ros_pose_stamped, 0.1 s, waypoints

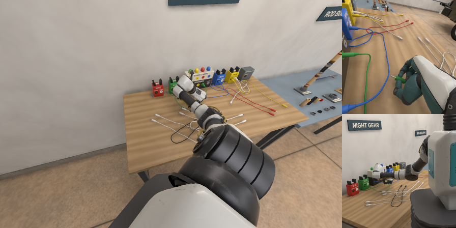R 294 -722 25, 14 -36 -92, -94 -33 -1, 1, tips 17 35 105, 19 56 108, 7 45 63, -10 43 56, -22 42 51. Base. Head -51 49. Camera 49 -68 627, 40 -51 -76, -78 -62 1
pose: {position: {x: 0.2940, y: -0.7221, z: 0.0250}, orientation: {x: 0.799, y: -0.567, z: 0.164, w: 0.111}}
gripper: {position: 0.0006}
thumb: {thumb_x: 0.0171, thumb_y: 0.0351, thumb_z: 0.1055}
index: {index_x: 0.0185, index_y: 0.0564, index_z: 0.1075}
middle: {middle_x: 0.0067, middle_y: 0.0450, middle_z: 0.0626}
ring: {ring_x: -0.0097, ring_y: 0.0434, ring_z: 0.0557}
little: {little_x: -0.0218, little_y: 0.0418, little_z: 0.0510}
base: {forward: 0.0000, left: 0.0000, turn_left: 0.000}
head: {pan: -0.898, tilt: 0.849}

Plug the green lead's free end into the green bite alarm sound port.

pose: {position: {x: 0.3233, y: -0.7075, z: 0.0413}, orientation: {x: 0.840, y: -0.506, z: 0.175, w: 0.085}}
gripper: {position: 0.0000}
thumb: {thumb_x: 0.0182, thumb_y: 0.0384, thumb_z: 0.1043}
index: {index_x: 0.0195, index_y: 0.0523, index_z: 0.1053}
ring: {ring_x: -0.0102, ring_y: 0.0430, ring_z: 0.0557}
little: {little_x: -0.0213, little_y: 0.0413, little_z: 0.0511}
base: {forward: -0.0003, left: -0.0006, turn_left: 0.000}
head: {pan: -0.893, tilt: 0.850}
